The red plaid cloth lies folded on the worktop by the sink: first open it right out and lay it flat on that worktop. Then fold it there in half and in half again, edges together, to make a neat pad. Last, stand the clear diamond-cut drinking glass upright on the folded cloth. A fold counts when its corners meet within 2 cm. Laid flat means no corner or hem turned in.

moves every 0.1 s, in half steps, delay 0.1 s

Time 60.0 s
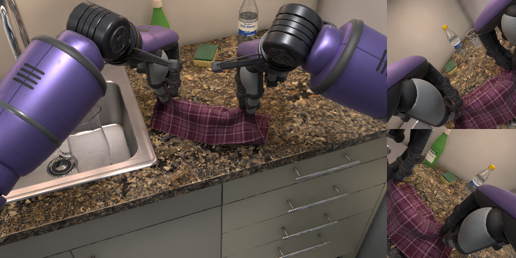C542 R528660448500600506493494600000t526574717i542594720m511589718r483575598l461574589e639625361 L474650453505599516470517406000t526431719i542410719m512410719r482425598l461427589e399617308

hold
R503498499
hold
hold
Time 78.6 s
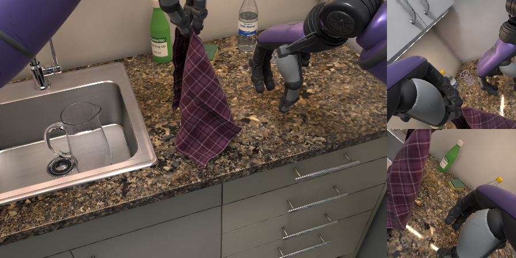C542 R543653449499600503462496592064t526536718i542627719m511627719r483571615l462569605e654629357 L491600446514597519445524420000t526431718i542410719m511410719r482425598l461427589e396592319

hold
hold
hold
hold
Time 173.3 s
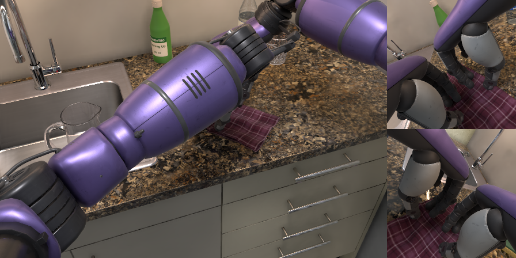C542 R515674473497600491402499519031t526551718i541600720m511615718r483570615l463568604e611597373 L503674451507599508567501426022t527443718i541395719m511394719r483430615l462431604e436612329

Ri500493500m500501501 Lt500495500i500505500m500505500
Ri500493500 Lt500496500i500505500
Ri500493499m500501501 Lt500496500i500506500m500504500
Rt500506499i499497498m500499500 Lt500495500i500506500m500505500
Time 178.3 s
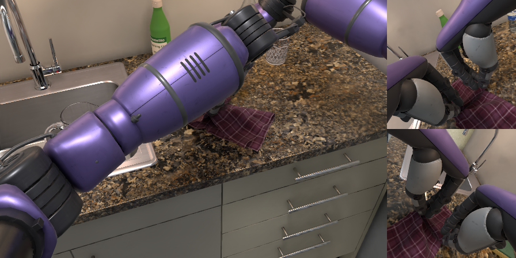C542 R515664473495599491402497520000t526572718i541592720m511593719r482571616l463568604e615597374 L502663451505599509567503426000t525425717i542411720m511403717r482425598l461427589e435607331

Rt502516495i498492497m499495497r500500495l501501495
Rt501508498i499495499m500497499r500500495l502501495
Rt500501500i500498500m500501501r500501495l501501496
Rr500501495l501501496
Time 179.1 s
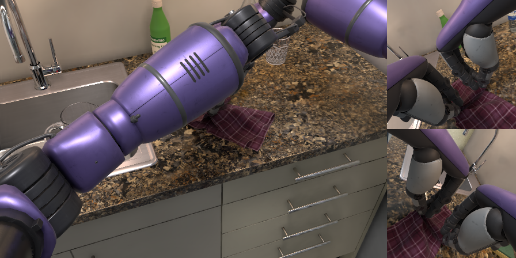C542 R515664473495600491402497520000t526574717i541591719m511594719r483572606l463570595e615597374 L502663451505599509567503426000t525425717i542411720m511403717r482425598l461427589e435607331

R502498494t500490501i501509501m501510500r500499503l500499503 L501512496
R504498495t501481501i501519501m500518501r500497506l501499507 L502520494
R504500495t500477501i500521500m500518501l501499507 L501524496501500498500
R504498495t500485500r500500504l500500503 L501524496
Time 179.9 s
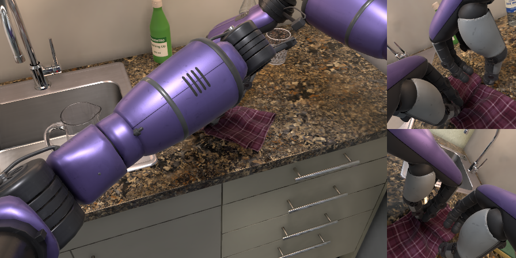C542 R516665473496600491402498520040t526549718i542615720m511615720r483570615l463568604e615598374 L503672450506599508567502426000t525425717i542411720m511403717r482425598l461427589e436611329

R502502494 L501512498
R502500494 L501510498
R502498494 L501504498
hold
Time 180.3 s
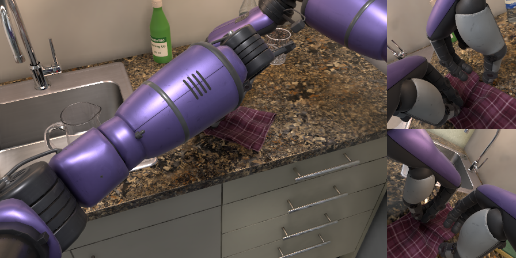C542 R516667473496600491402498520040t526549718i542615720m511615720r483570615l463568604e615598374 L503674451506600507567501426000t525425717i542411720m511403717r482425598l461427589e437612329

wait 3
R504494495
R503492497
hold
hold
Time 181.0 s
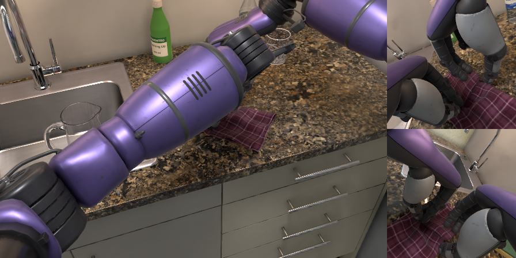C542 R516666473496600492402498520040t526549718i542615720m511615720r483570615l463568604e615598374 L503674450506600508567501426000t525425717i542411720m511403717r482425598l461427589e437613329

R502496494
hold
R502498494498502499500t500493500i500506500m500506500
R498500493
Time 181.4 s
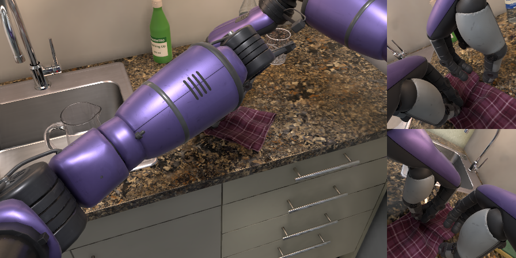C542 R516666473496600491402498520040t526549718i542615720m511616720r483570615l463568604e615598374 L503674450506600508567501426000t525425717i542411720m511403717r482425598l461427589e437613329

R495500492t500495500
R495500492501500498500
R496504492m500500499
R498510493
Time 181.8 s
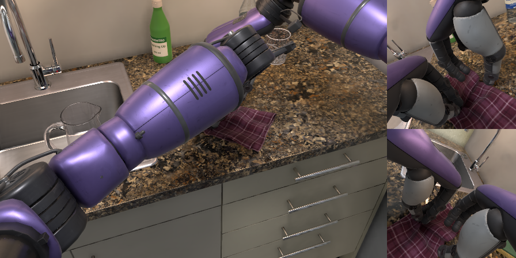C542 R514667472497599490402499520052t526543718i542621720m511621720r483570615l463568604e613597374 L503674450506600508567501426000t525425717i542411720m511403717r482425598l461427589e437613329

R501516492
R501516492
R501514492502498501500
R501514492
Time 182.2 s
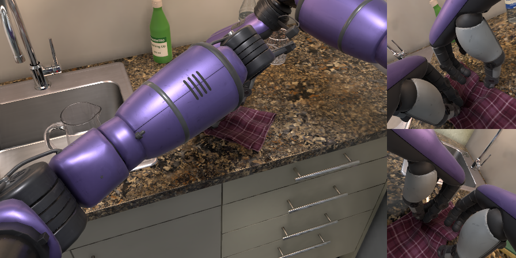C542 R514672472498599490402500520052t526543718i542621720m511621719r483570615l463568604e611597373 L503674451506600508567501426000t525425717i542411720m511403717r482425598l461427589e437613329

R501508492
R503502492
hold
hold
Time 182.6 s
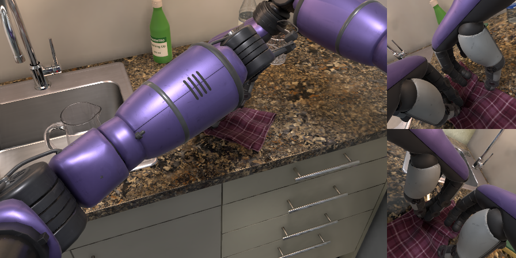C542 R514674472498599490402500520052t526543718i542621720m511621718r483570615l463568604e610597373 L503674450506600508567501426000t525425717i542411720m511403717r482425598l461427589e437613329

Rm500500501 L501504498
hold
Rm500501502
R495492492t499498500
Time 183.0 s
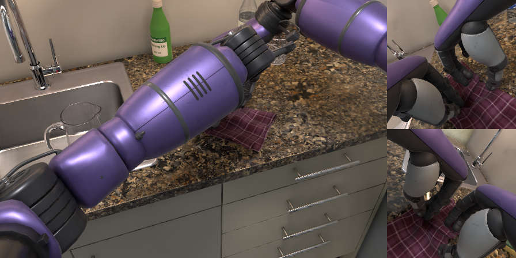C542 R515674472498599490402500521050t527545717i542621720m511621718r483570615l463568604e611597373 L503674450506600508567502426000t525425717i542411720m511403717r482425598l461427589e437613329

hold
Rt499496501m500501503
hold
Rt498494501m499502504
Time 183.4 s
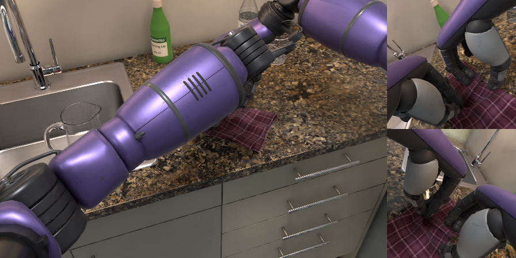C542 R516674473497599489402499522048t527546717i542621720m512620717r483570615l463568604e612598373 L503674450506599508567502426000t525425717i542411720m511403717r482425598l461427589e437613329

Rt498493501
Rt498492502
Rt498492502m499503505
hold
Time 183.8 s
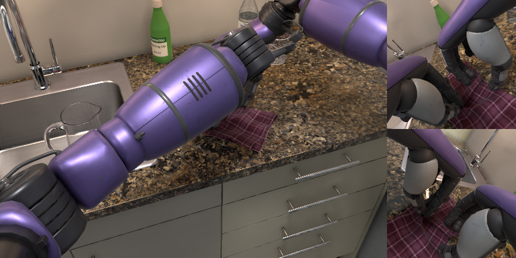C542 R517674473497599489402499522048t527546717i542621720m511620718r483570615l463568604e612598373 L503674450506599508567502426000t525425717i542411720m511403717r482425598l461427589e437613329

Rt498484501i500507500m499511505 Lt503487496i497508497m500504499l500500501
R481496489506494502500t498474500i500515500m499520504 Lt502502499i499493501m500494501r500503504l501500504
R481498489t498463499i500521500m499524504 L499506502t501523501i501478500m500482501r500504511l502505508
R476498491506494502500t498464498m499529504 Lt502524501i501473500m500480501r500502510l502504512
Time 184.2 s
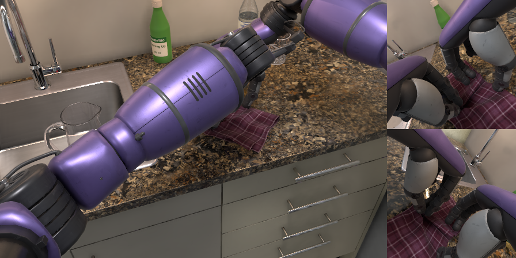C542 R518674472497599489403499523067t527535717i542633720m511625718r483570615l463568604e613599373 L503674450506599508567502426000t526426716i542406720m511400718r482427601l461428591e437613329

R471496492t497470499m499533504 Lt500529502i499481500m500480502r500501506l501502509
Rm499535504 Lt499523501i499488500m500485502r500500504l501500506
Rt498494500i500499499m500509504 L500506500t498519500i499495499m500489501r500500504
Rt498507501i500496500m500495503r500501497l501500498 Lt498512500m500493501r500500504l501500502
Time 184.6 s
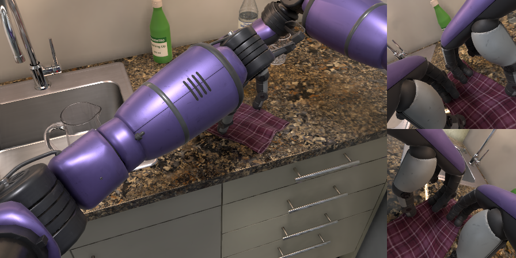C542 R519675473497599489403500524106t528510717i542644720m511641716r483570615l463568604e614599373 L503674450506599508567502426053t527459718i541381720m511377719r482429611l463432603e437613329

Rt499514501i499493500m500488502r500500495l501501495 Lt498505500r500500503
Rt499520501i499492500m500486501r500500495 Lt499498500i500501500m500497501r500501502
Rt498518500m500490501r500500495l501501496 L499506502500500500500t500489499i500504499m500501500r500500498l500500497
Ri500496500m500494502r499501495l501501496 L500506500t501482498i499507499m500505499r500500495l501500495
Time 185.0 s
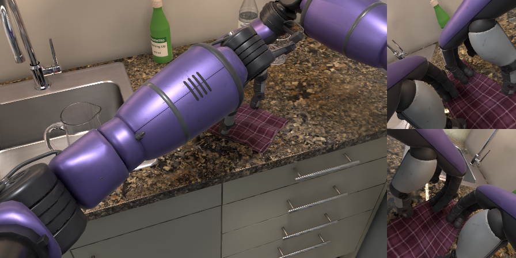C542 R517675473498599490402500522087t528518718i541635719m511629717r483570610l463569599e613599373 L503674450506600508567502426058t526462717i541380719m511376718r482429615l463432604e437613329

R483496489i500496500m500497502r499501495l501501496 Lt501481497i499508499m500507499r500500495l501499495
Rt499504500m500498502r500501495l500501496 Lt501489498i500505499m500505499r500499495l502499496
Ri501497500m500498501r500501495l500501496 Lt500497500m500502501r500499495l501499496
Ri501497500r500502497 Lt499504501i500500501r500499495l501499496
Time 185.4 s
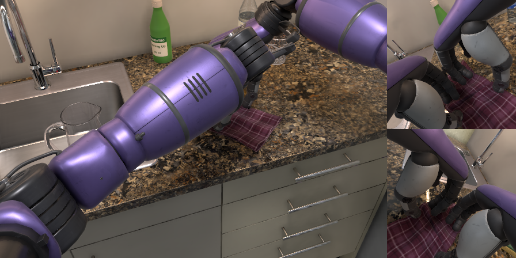C542 R515674472498600491402499520074t527526717i541631719m511622718r483571603l463571594e612599373 L502675450506600508567502426031t527443714i541388718m511383717r483429608l463430598e436613328

Rm500498501r499502501l501500501 Lt499506502i500499501m500499502r500499495l500499496
Ri500498500r499501504l501499504 Lr500499495l500499496
Rm500499501r500500505l501498505 Lt500504501r499498497l500499497
Ri500499500m500499501r500499505l501498504 Lt500503501r499499501l500500501
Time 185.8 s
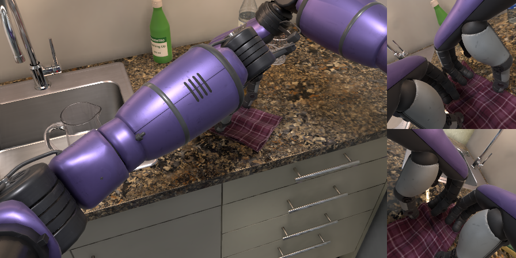C542 R515674472497600491402499520071t527527717i542628719m511620718r483572605l462571595e612599373 L502674450506599508567502426036t526448716i541388719m511383718r483428602l463429592e436613328

Rr500499504l501499504 Lr500500504l501501503
Ri500499500r500499504 Lt500502501i501499501r500501505l501501505
R498496493l500500502 L501502498t500503501m500498501l501501503
R498486493i500503500m500506501r500500503l500500502 L501492498t500509501i501492501m500492501r500501503l501501503
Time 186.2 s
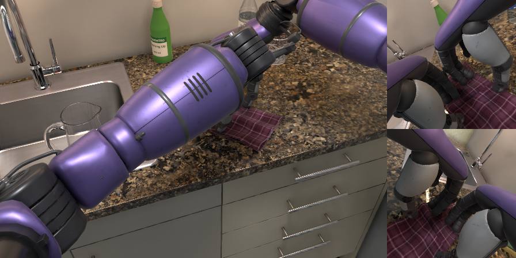C542 R515674472497600491402499520069t527527717i542627719m511619718r483571610l463569600e612599373 L502674450506599508567502426038t526450717i541387719m511383718r483428606l462430596e436613328

R500478494t499500500i500508500m500514501r500500504l500500503 L501482498t500518500i500482500m500485501r500500503l500501503e510484512
R502468494501500503500i500510500m500517500e471452511 L503474497t500520500i500479500m500483501r500500504l500499505
R499460496m500515501r500499503l501499502e470446512 L503470497t500514500i500485500r500500504l500500503
R499456497t500499500 L502474494m500495500r500500504l501500503
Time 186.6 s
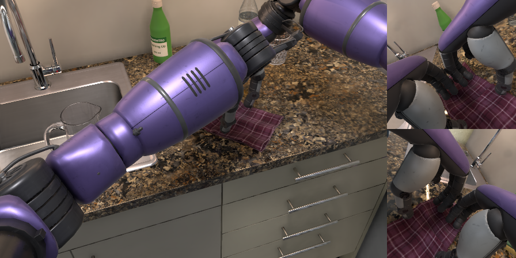C542 R516673472497599490402499521081t526528717i542636719m511634719r483571615l462569603e614599373 L503671450506599508567502426077t526469718i542367720m511366719r483428610l462430601e435611329

R499458497m500501500 L500478494r500500503l501501502
R503464497 L503480492r500501503l501501502
R503468497 L504480495
R501476496 L504486495
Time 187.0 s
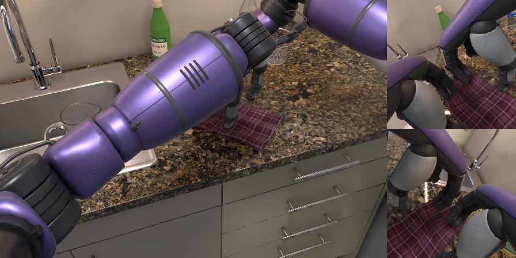C542 R517667473496599491402498521084t526527717i542637719m511638719r483570616l463568604e617598374 L503666450506599508567502426084t526473718i542363720m511363719r483429615l463432604e435609330

hold
hold
R500496494
hold
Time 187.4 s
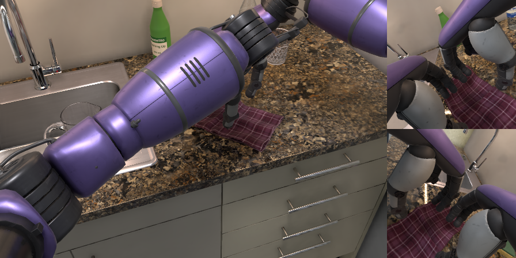C542 R517665473496599491402498520084t526527717i542637719m511638719r483570616l463568604e617597375 L503665449506599508567502426084t526473718i542363720m511363719r483430615l463432604e435609330

hold
hold
L501500498
L501502498
hold
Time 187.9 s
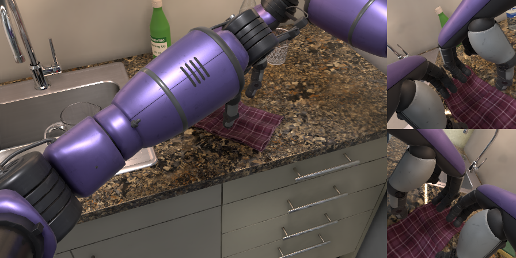C542 R517665473496599491402498520084t526527717i542637719m511638719r483570616l463568604e617597374 L503665449506599508567502426084t526473718i542363720m511363719r483430615l463432604e435609330

hold
hold
R507510492500514500500 L500512500500502500500
R512524490500526500500 L501526503501504498500
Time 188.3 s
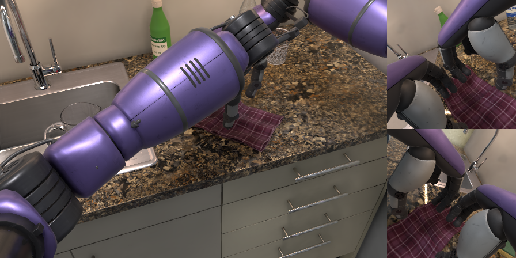C542 R517665473496599491402498521084t526527717i542637719m511638719r483570616l463568604e617597375 L503666449506599508567502426084t526473718i542363720m511363719r483430615l463432604e435609330

R514534490499520502500 L502532501503504499500
R508526496499508502500 L503528499
R501522496497502501500 L499526497
R498520495 L499522497
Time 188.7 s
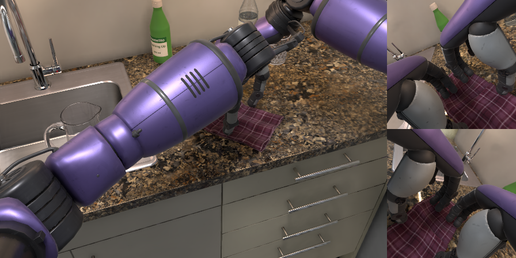C542 R519672472495599491406498533084t526527717i542637719m511638719r483570616l463568604e624606372 L503672450507599508565502424084t526473718i542363720m511363719r483430615l463432604e435612329

R501512496 L501512496
L501506496500500500500
hold
R503502497
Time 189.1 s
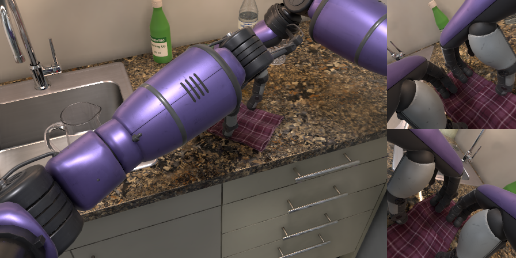C542 R518674472495599490406498533084t526526717i542637719m511637719r483570616l463568604e622606371 L503674450507599508565501424083t526473718i542363720m511363719r483430615l463432604e435613328

Rt500505500i500496500m500497500 L501506496t500496500i500505500m500504500
Rt500512500i500488500m500489500 Lt500488500i500513500m500512500
Li500513500
R501502496t500510500i500488500m500489500 Lt500489500i500513500m500512500
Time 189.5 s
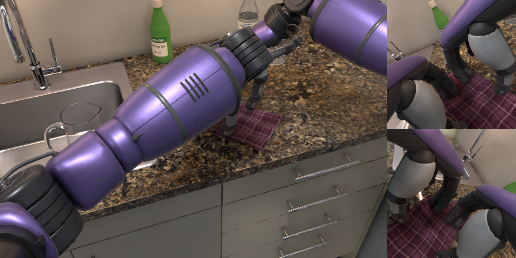C542 R519674472495599491406498533070t527534717i542629719m511630719r483570616l463568604e623606371 L504674450508599508565501424068t526466718i542372720m511371719r483430615l463432604e435613328

Rt500509500i500489500m500489500 Lt500490500i500507500m500510500
Rt500509500i500496500m500490500 Lt500490500i500506499m500505500
Rt500508500i500496500m500496500 Lt500497500m500504500
Rt499503500m500498500 Lt500496500
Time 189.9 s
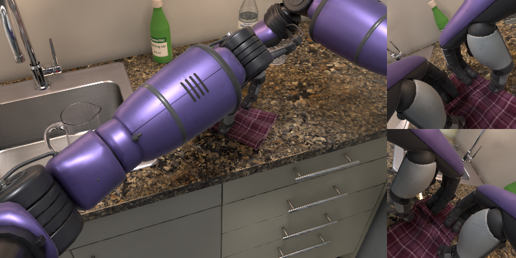C542 R518674472495599490406499533048t527544718i542618719m511618719r483570616l463568604e623606371 L504674450508599508565501424047t526455718i542383719m511381719r483430615l463432604e435613328

Rt499498500i500501500m500501500 Lt500495499i499503500r500500499l500500499
Rt500505499i499498500m500497500r500501498l500500499 Lt501489497i499506499m500505498r500500495l501499496
Rt500511498i499495499m500494499r500500495l501501495 Lt501486497i499508499m500507498l501499495
Rt501514497i499492498m499493498r500500495 Lt501492498i500504499m500505499r500500495l502499496
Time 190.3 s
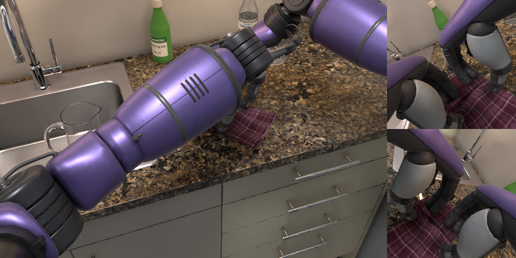C542 R518674472495599490406498533042t527548717i541616719m511616718r483570615l463568603e622606371 L504674450507599509565502424034t527447716i541388718m511385718r483429612l463431601e435613328

Rm499494499r500500495l501501496 Lt500498500r500499495l501499496
Rt500502500i500498500m500498500r500500495l501501496 Lt499503502i500500501r500499495l501499496
Rt499496501i501501501m500500501r499501495l501501496 Lt499505502i500499501m500500501r499499495l500499496
Rt499495502r499501495l501501496 Lr499499495l500499496
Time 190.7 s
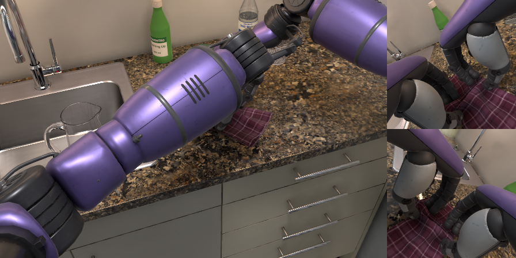C542 R518674472495599490406498533026t528558715i541610718m511611717r483570607l463570597e623607371 L504674450507599509565502424027t527443716i541390719m511388718r483429606l463430596e435613328

Rt499495501r499501495l500501496 Li500501500m500501501r499498497l500499498
Rt499497501m500501501r500502497l500501498 Lt500504501i500501500r500499501l500500501
Rt500497501i500501501r500502501l500500501 Lm500500501r500500504l501501504
Rt500497501r500501504l501499504 Lr500501505l501502505
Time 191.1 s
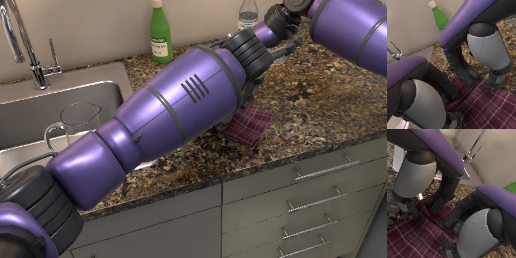C542 R518674472495599490406498533031t527554716i541611719m511611718r483572603l462571593e623607371 L503674450507599509565502424030t527446717i541391719m511389719r483428604l462429594e435613328

Rr499500505l501498505 Lr500501505l501502504
Rm500500501r500499505l501499504 Lr500500504l501501503
Rr500499504l501499503 Lt499503501i500499501r500500503l501500503
Rr500500503l501499503 Lr500500503
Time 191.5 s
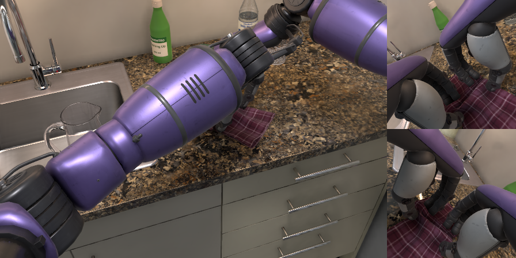C542 R518674472495599490406498533033t527552717i541612719m511611718r483571609l463570598e623606371 L503674450507599509565502424031t527446717i541391719m511389719r483429610l463431599e435613328

Rr500500503 Ll500500502
Rt500498501m500501501l500500502
Rt499490501i500508500m500510501r500500502 L501504496t500508501i501494500m500494501r500500502
R503500497t499476501i500523501m500523502r500500502l500500502 L501502496t500519501i501481500m500481501r500501502l501501502
Rt500468501i499523501m500525501r500499503l501500503 Lt500526500i499481500m499479500r500501503
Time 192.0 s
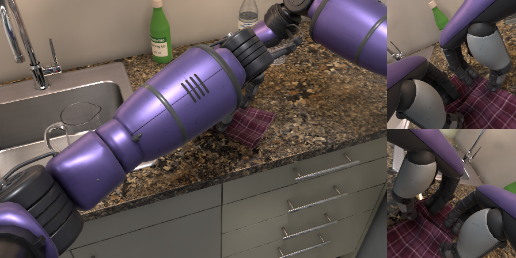C542 R518674472495599491406498533043t526547718i541617720m511616719r483571613l462569602e623607371 L504674450507599509565502424039t526451718i542386720m511385719r483429613l462431602e435613328

Rt500472500i500524500m500525500 Lt500523500i500480500m500478500
Rt500481499m500523499 Lt500517499m500484499l500500501
Rt500488498i501508499m500518499 Lt500511500m500489500
Rm500512499 Lm500494500
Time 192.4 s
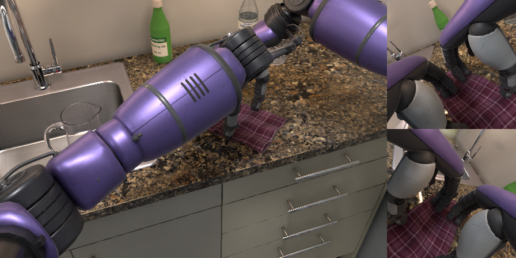C542 R519674472495599491406498533106t526514718i541646720m511649719r483570616l463569605e623607371 L504674450507599508565502424090t527477717i542362720m511359719r483430616l463432604e435613328

hold
Rt500501501m500504501 Lt500499500i500501499m500497500
Rt500508501i500498500m500498501r500501498l500500498 Lt500492500i499503499m500501500r499499498l501500499
Rt500513501i499495500m500494501r500500495l500500495 Lt500487500i499505500m500505500r500500495l501499496
Rt501517500i499493500m500491500r500500495l501501495 Lt500483499i499506500m500508500r500500495l501499495
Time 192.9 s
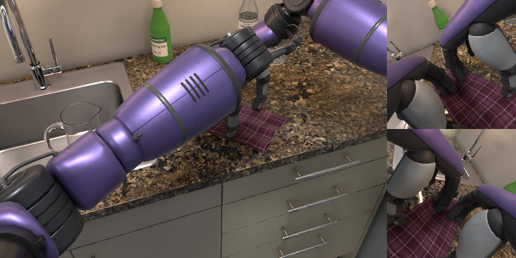C542 R519674472495599490406498533110t526514717i542646719m511655719r483570615l463569604e623606371 L504674450507599508565501424093t527479717i542363719m511355719r483430615l463432604e435613328

Rr500500495l501501496 Li500505500r500500495l501499496
Rt500507500i500496500m500495500r499500495l501501496 Li500504500m500505500r500500495l501499496
Ri500496500m500496500r499501495l501501496 Lt500499500i500503500r500499495l501499496
Rt499500500r500501495l501501496 Lt500501501m500503500r500499495l501499496
